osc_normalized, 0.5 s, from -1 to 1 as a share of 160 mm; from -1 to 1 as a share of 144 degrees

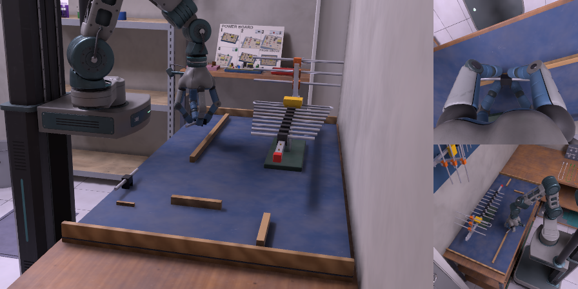R 360 9 84, 3 0 -100, 89 46 2, 31, tips 0 -22 154, 18 0 153, 0 28 156, -26 0 156. Base. Camera 696 -1388 445, -18 94 -29, 98 20 3

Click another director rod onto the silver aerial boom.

[0.140, -0.200, -0.002, 0.000, 0.000, -0.059, 0.79, 0.000, 0.000, 0.000, 0.000, 0.000, 0.000, 0.000, 0.000, 0.000, 0.000, 0.000, 0.000, 0.000, 0.000, 0.000]
